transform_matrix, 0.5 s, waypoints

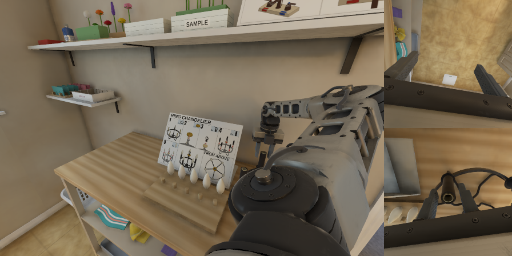R 73 -731 1004, -1 -1 -100, -97 -26 1, 40. L 398 67 1327, 0 0 -100, 0 100 0, 110. Base. Head -62 24. Camera 83 -82 1386, 43 -81 -41, -88 -47 0
right matrix: 0.256 -0.967 -0.005 0.073 -0.967 -0.256 -0.011 -0.731 0.009 0.008 -1.000 1.004; gripper: 0.040
left matrix: -1.000 -0.001 0.000 0.398 -0.001 1.000 -0.001 0.067 0.000 -0.001 -1.000 1.327; gripper: 0.110
base: 0.000 0.000 0.000
head: -1.083 0.418

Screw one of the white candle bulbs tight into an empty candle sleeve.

right matrix: 0.670 -0.742 -0.006 0.079 -0.742 -0.670 0.005 -0.727 -0.007 0.001 -1.000 1.059
